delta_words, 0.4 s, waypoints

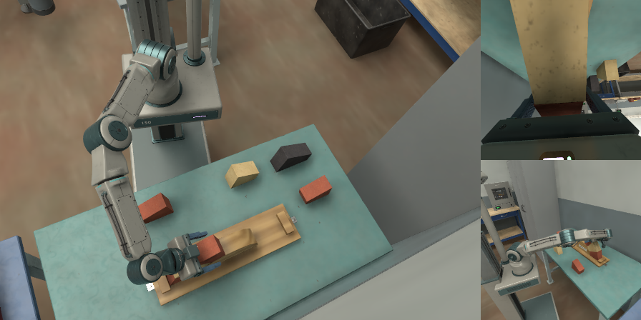R 24 1065 214, 72 60 35, -44 0 90, 88. Base. Camera 1234, 10 90 43, 99 -11 0

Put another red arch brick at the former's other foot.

R up 19 away 1 tipaway 0 close 1 B500500500
